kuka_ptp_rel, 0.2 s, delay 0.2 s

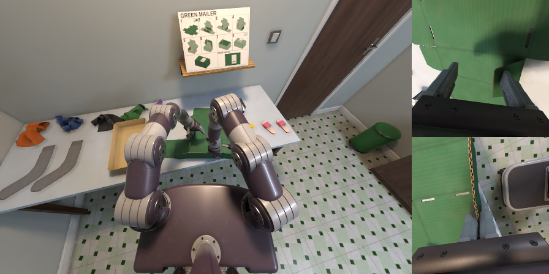R joints -24 61 5 107 -42 14 -25, 399 -76 836, 1 -17 -98, -100 -1 -1, 7. L joints -6 60 31 54 42 33 -40, 565 54 851, 11 -38 -92, 22 91 -35, 78. Torso joints 789. Base. Head 0 57. Camera 14 1 1651, 54 0 -84, 0 -100 0

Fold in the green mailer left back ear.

R: GRIP(0.0)
L: PTP_REL {A1 1.25, A2 -3.95, A3 1.70, A4 2.91, A5 -2.83, A6 1.80, A7 -6.38}
L: GRIP(60.0)
